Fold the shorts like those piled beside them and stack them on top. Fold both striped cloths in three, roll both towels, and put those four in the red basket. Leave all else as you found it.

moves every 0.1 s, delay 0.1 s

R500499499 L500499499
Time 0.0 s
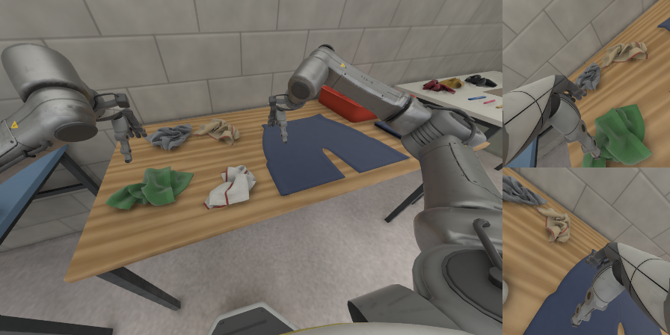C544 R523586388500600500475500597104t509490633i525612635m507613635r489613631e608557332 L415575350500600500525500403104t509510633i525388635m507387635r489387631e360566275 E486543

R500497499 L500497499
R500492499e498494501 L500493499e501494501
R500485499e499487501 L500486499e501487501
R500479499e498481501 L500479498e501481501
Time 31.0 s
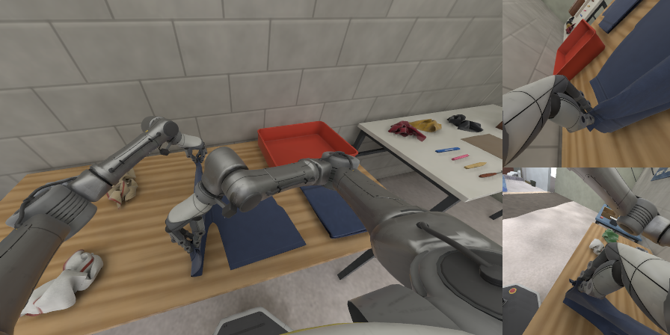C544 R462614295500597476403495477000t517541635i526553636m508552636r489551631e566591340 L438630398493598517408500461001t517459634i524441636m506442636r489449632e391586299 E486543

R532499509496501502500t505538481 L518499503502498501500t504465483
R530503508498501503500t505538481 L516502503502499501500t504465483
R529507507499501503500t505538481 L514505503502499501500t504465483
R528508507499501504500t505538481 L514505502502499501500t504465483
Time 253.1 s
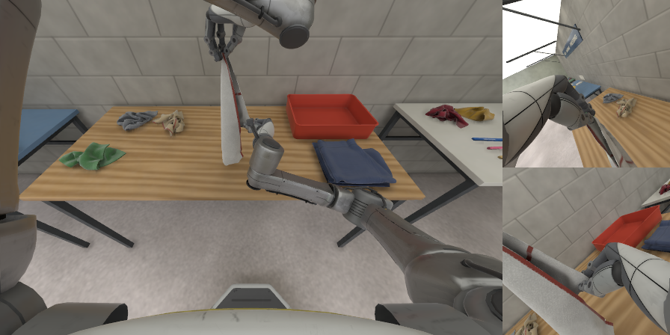C549 R496595384437534570574500567000t517543635i525554636m507555637r489552631e583615307 L479538385467589531587542473000t517457635i525447635m504450635r488449631e443490316 E500549

Rt505538481 Lt505463481
Rt505538481 Lt505463481
Rt505538481 Lt505463481
Rt505538481 Lt505463481
Rt505538481 Lt505463481
Rt505538481 Lt505463481
Rt505538481 Lt505463481
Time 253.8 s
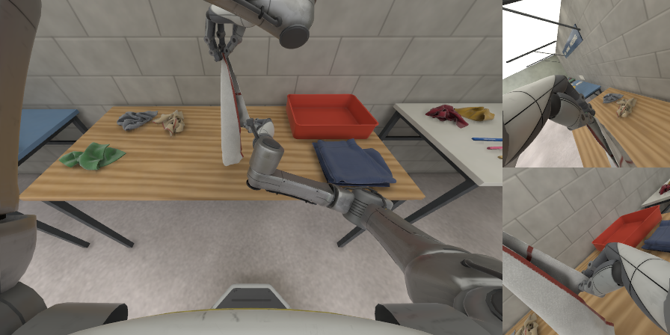C549 R496595384437534569574500567000t517543635i525554636m507555637r489552631e583615307 L479538385467589531587542473000t517457635i525447635m504450635r488449631e443490316 E500549

Rt505538481 Lt505463481
Rt505538481 Lt505463481
Rt505538481 Lt505463481
Rt505538481 Lt505463481
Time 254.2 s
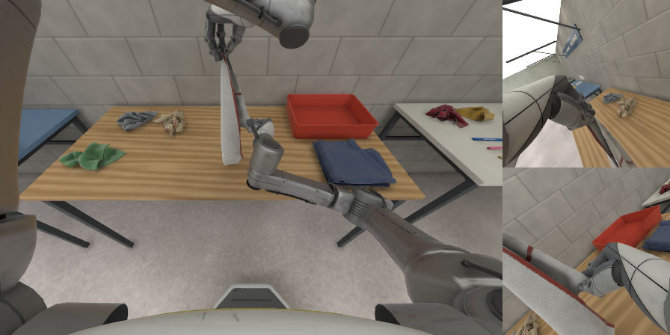C549 R496595384437534569574500567000t517543635i525554636m507555637r489552631e583615307 L479538385467589531587542473000t517457635i525447635m504450635r488449631e443490316 E500549

Rt505538481 Lt505463481
R500499499t505538481 Lt505463481
Rt505538481 Lt505463481
Rt505538481 Lt505463481
R500499499t505538481 Lt505463481
Rt505538481 Lt505463481
Rt505538481 Lt505463481
Rt505538481 Lt505463481
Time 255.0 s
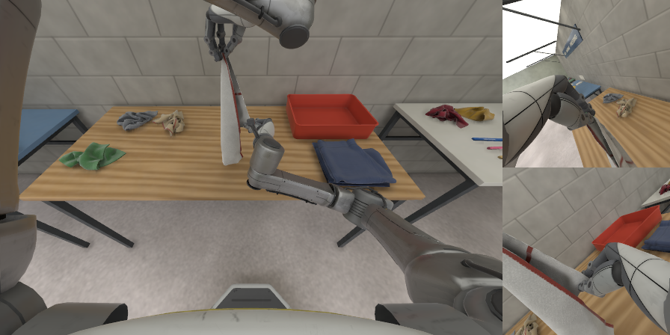C549 R496595384437534569574500567000t517543635i525554636m507555637r489552631e583615307 L479538385467589531587542473000t517457635i525447635m504450635r488449631e443490316 E500549

Rt505538481 Lt505463481
Rt505538481 Lt505463481
Rt505538481 Lt505463481
Rt505538481 Lt505463481
R502497498500499498500t505538481 L498500497500502500500t505463481e499498499
R509493495500497494500t505538481 L494501494500507500500t505463481e490489492
